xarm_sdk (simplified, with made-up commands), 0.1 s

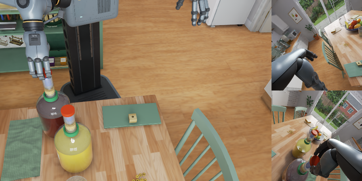R 519 -348 346, -1 0 -100, 96 -29 -1, 36, tips 17 19 123, 26 71 125, 6 72 125, -14 66 121. L 565 198 473, 0 0 -100, -100 0 0, 96, tips 17 13 122, 29 -106 123, 6 -107 125, -18 -107 121. Camera 1181 -431 939, -55 39 -73, 49 87 9
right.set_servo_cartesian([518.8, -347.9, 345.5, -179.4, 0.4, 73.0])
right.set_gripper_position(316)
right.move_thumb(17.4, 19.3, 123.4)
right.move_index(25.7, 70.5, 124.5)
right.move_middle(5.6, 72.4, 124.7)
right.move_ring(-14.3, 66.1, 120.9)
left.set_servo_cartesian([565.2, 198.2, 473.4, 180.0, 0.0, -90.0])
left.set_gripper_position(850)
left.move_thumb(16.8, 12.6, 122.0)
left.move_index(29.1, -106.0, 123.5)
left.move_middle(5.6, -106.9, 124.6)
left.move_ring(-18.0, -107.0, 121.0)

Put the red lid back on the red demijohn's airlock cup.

right.set_servo_cartesian([519.0, -346.9, 338.4, -178.9, 0.3, 73.0])
right.set_gripper_position(179)
right.move_thumb(18.0, 25.9, 122.5)
right.move_index(25.7, 66.7, 123.7)
right.move_middle(5.6, 68.9, 124.2)
right.move_ring(-14.7, 66.0, 121.0)
left.set_servo_cartesian([565.4, 198.4, 473.3, 180.0, 0.0, -90.0])
